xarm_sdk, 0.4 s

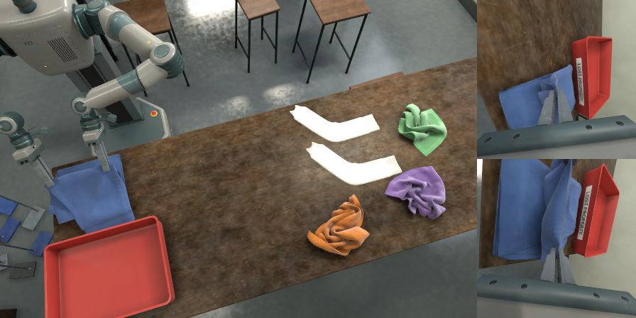R 654 -107 130, 64 8 -76, 77 0 64, 7. L 654 112 131, 64 -8 -76, 77 0 64, 7. Base. Camera 1253 529 1238, -40 8 -91, 27 96 -4
right.set_servo_cartesian([653.8, -107.2, 129.9, 139.9, -3.8, 92.8])
right.set_gripper_position(47)
left.set_servo_cartesian([653.7, 112.1, 130.5, 139.9, 3.6, 86.7])
left.set_gripper_position(48)
base.move(0.0, 0.0, 0.0)

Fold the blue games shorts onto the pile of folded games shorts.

right.set_servo_cartesian([654.1, -107.4, 129.9, 139.9, -3.7, 92.8])
right.set_gripper_position(29)
left.set_servo_cartesian([654.6, 113.1, 130.1, 140.0, 3.5, 86.8])
left.set_gripper_position(35)
base.move(0.0, -0.1, 0.0)
